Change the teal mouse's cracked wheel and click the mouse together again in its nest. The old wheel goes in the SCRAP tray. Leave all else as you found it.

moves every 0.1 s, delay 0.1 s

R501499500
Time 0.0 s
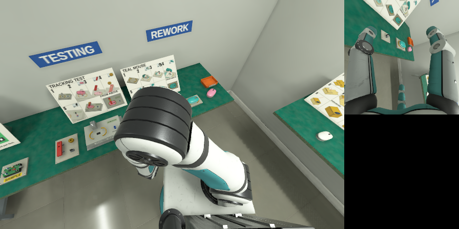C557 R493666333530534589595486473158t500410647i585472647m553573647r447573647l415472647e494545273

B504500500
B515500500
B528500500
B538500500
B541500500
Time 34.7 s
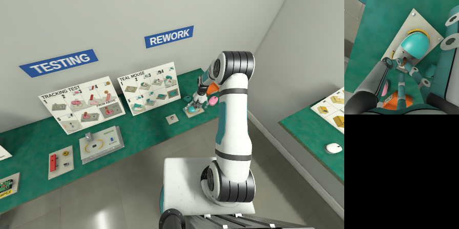C557 R551706403501600499489501599024t500491647i614464628m508512649r478530647l449483653e548567335

R500500499
R500498499
R500495499
R501489499t500499501l502500499
R501484499m499497499
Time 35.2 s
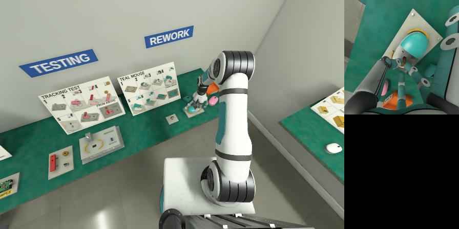C557 R551705403501600499489501599023t500491646i614464628m508510649r478530647l456486653e548566335

R501483499l502500499
R501486499t500500501l503501499
R500492499m499497499
Rt500501500l503501499
hold
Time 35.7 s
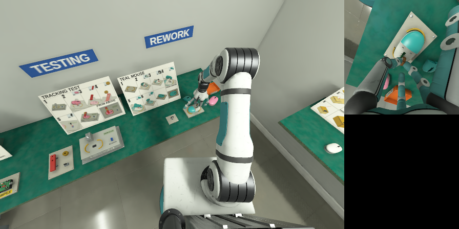C557 R551698403501600499489501599024t500489648i614464628m508508649r478530647l459487652e548562332

R501499499
R502497501500501500500
R506491507502502500500
R510485514504504500500
R517485525507505500500
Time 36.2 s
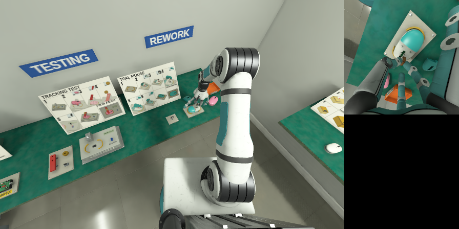C557 R552697404501600500490500599024t500489648i614464628m508508649r478530647l461487651e548562332

R523489534509506500500
R526493540510508500500
R527496541510508499500
R527498541510508499500
R527499541510508499500
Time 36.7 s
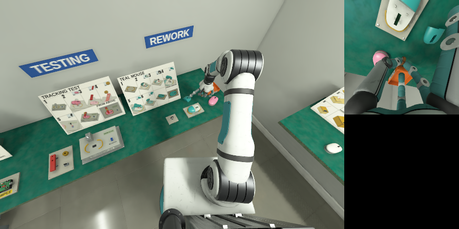C557 R563692423502599515502485599024t500489648i614464628m508508649r478530647l461487651e553566334

R526500541509507499500
R526502540508506499500
R524504537507505500500
R521505533506503500500
R518507527504502499500
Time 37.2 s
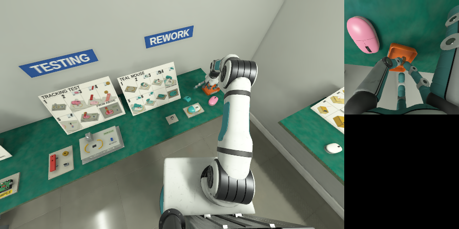C557 R577693445506596528514471595024t500489648i614464628m508508649r478530647l461487651e559580341

R515509522503502499500
R510510515
R506510508
R502507503501500500500
R501502500
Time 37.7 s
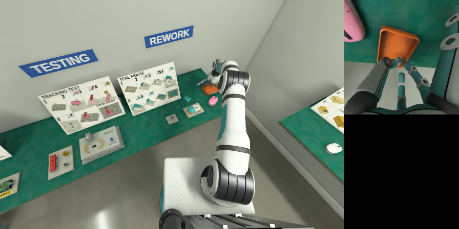C557 R584699456508595532516467593024t500489648i614464628m508508649r478530647l461487651e562595345

R500499499501500500500
hold
hold
R500507499
R500514499
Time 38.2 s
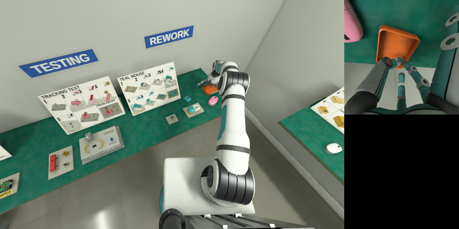C557 R584699456508594533516467593024t500489648i614464628m508508649r478530647l461487651e562595346

R500518499
R500516499
R500514498
R500510498
R500505499
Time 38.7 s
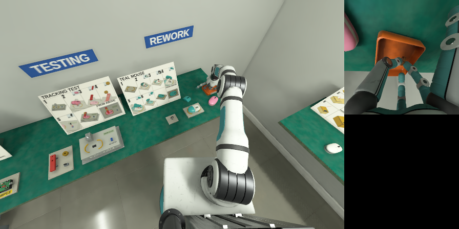C557 R584708456508594532516467593024t500489648i614464628m508508649r478530647l461487651e562601347

hold
hold
hold
Rt500496500m502502500l502501499
hold
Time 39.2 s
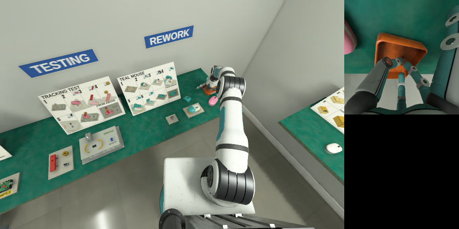C557 R584709456508594533516467593024t500489648i614464628m508508649r478530647l461487651e562602347

Rt500496500l502501499
Rt500496500m501503501l502501499
Rt500496500m500503501l502501499
Rt500496499m500503500l502501499
Rt500499499m501503500l502501499
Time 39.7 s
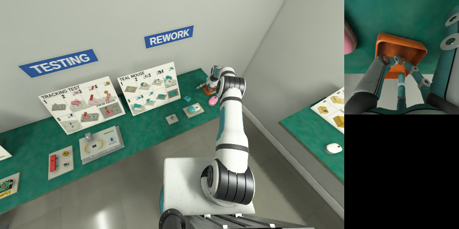C557 R584709456508594533516467593030t500483648i614464628m510511649r478530647l464488650e562602347

Rm501503500l502500499
Rm501503500l502500499
Rm501503500l502500499
Rm502502500l502501499
Rm502502500l502501499
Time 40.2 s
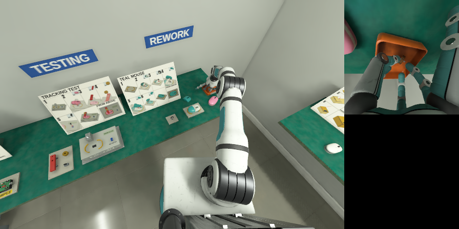C557 R584709456508594533516467593033t500482647i614464628m511515649r478530647l467489648e562602347

R500497499l502501499
R500488499
R499477497m500500499
R492470491499498500500
R484472483497497500500m499499499
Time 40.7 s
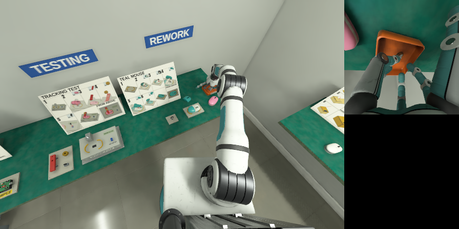C557 R584705456508594533516466593035t500482647i614464628m512517649r478530647l469490647e562598346

R474477475495497500500m499498499
R466483468494496500500
R463488465494495501500m499499499
R462492464494495501500
R462494463494495501500
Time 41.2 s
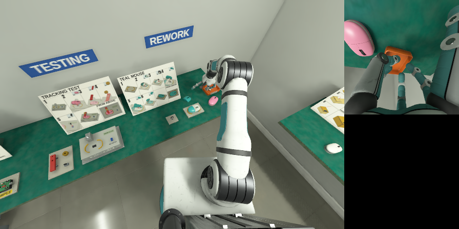C557 R570694443505596526510474596033t500482647i614464628m511515647r478530647l469490647e555578341

R462495463493495501500
R462497463493495500500
R462498464493495500500
R462498464494496501500
R463498464494496501500
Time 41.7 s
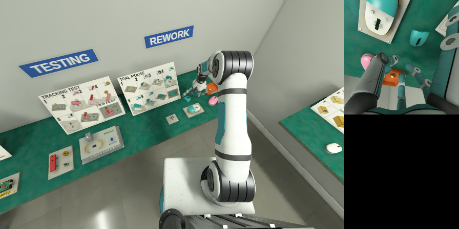C557 R547692422503599514500486599033t500482647i614464628m511515647r478530647l469490647e544564333

R463499463494495501500
R462500463494495501500
R462501464495496501500
R463501464496497501500
R464501464496498500500
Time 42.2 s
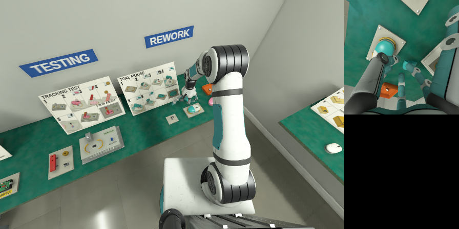C557 R526692402501600505492495600033t500482647i614464628m511515647r478530647l469490647e535557327

R464503464496498500500
R466504467497498501500
R470505470498498501500
R476506475
R480507479499499501500
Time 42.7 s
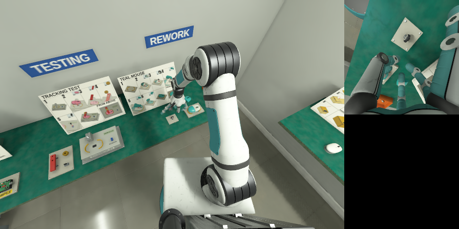C557 R507695385501600501489499599033t500482647i614464628m511515647r478530647l469490647e526554322

R487509485
R492509491
R497506496499500500500
hold
hold
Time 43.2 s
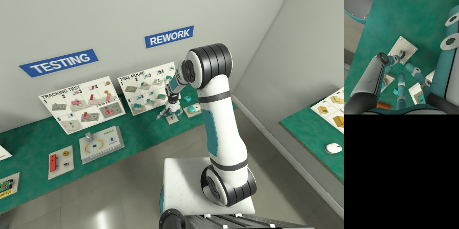C557 R502699380501600499488501599033t500482647i614464628m511515647r478530647l469490647e523555322

R501499499
hold
hold
R501509498
R501518498
R501519499
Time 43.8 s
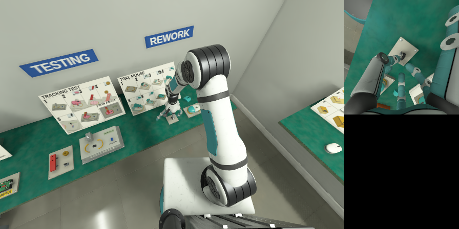C557 R502703380501600499488501599033t500482647i614464628m511515647r478530647l469490647e522558324

R501514499
R501507498
hold
hold
Rt500504500m498498500
hold
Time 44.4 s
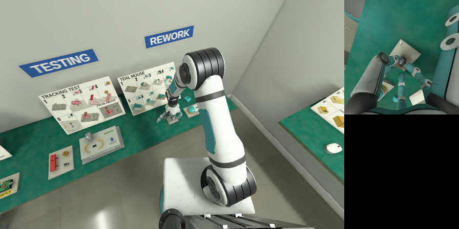C557 R502707380501600499488501599033t500482647i614464628m511515647r478530647l469490647e522560326

Rt500504500m498498500
Rt500504500m498497500
Rt500504500
Rm499497500
Rt500502500m498497500
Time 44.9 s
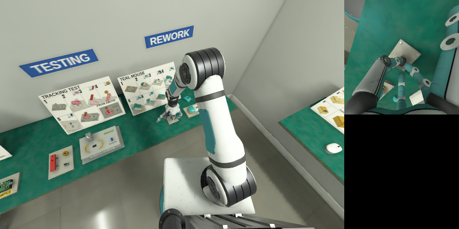C557 R502707380501600499488501599026t500488647i614464628m508512647r478530647l469490647e522560326

hold
Rm498498500
Rm498498500
Rt500501499
Rt500502499m498497500
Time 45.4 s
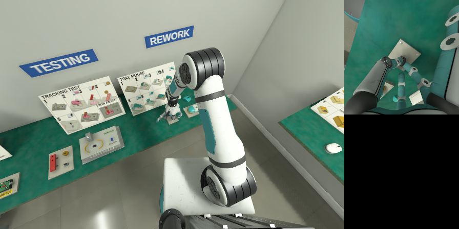C557 R502707380501600499488501599024t500489647i614464628m507510648r478530647l469490647e522560326

Rm498496499
R501498499m497495497
R501495499m497495497
R501489500m497495497
R501484499m497494497
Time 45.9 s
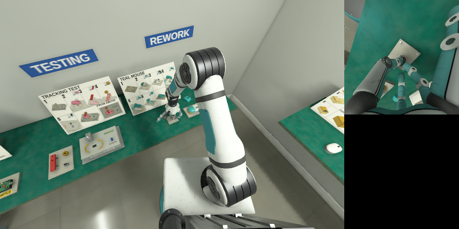C557 R502706380501600499488501599023t500489647i614464628m506508648r478530647l469490647e522560326

R501483499
R501486500
R501492500
hold
hold
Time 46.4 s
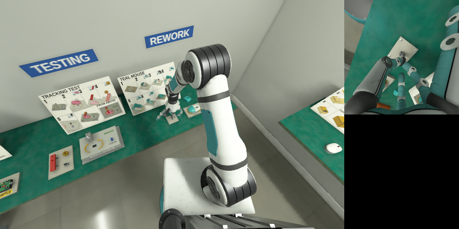C557 R502700380501600499488501599022t500489647i614464628m506508648r478530647l469490647e523556322

R510493503
R521488509501499500500
R533488515501499501500
R541491518501499501500
R546494520
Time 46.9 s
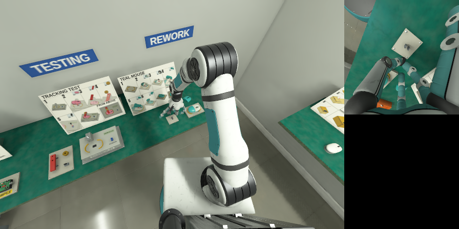C557 R510696384500600500487500599022t500489647i614464628m506508648r478530647l469490647e528554322

R546497521501499500500
R546499520502499500500
R545499520502499500500
R542500518501499500500
R537501517
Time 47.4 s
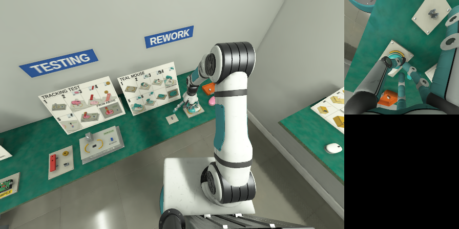C557 R533695395499600502486498599022t500489647i614464628m506508648r478530647l469490647e540556326

R531502514
R526503511
R520503508
R514504505501499500500
R507503502
